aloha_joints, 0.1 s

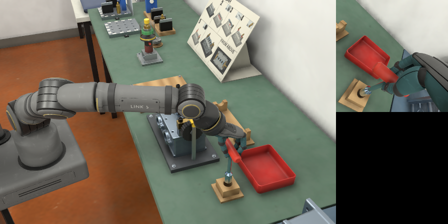R joints 79 51 59 63 -35 49 -13, 496 -400 141, 1 -1 -100, 95 -32 1, 4, tips 13 31 105, 20 48 105, 6 46 105. Torso joints 515. Base. Camera 54 -957 784, 35 73 -59, 89 -46 -4
[1.383, 0.899, 1.035, 1.104, -0.605, 0.852, -0.231, 0.04, 0.013, 0.031, 0.105, 0.020, 0.048, 0.105, 0.006, 0.046, 0.105, 0.515, 0.000, 0.000, 0.000]

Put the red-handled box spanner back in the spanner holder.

[1.400, 0.903, 1.044, 1.126, -0.604, 0.832, -0.251, 0.00, 0.014, 0.038, 0.103, 0.019, 0.043, 0.104, 0.005, 0.044, 0.104, 0.515, 0.000, 0.000, 0.000]
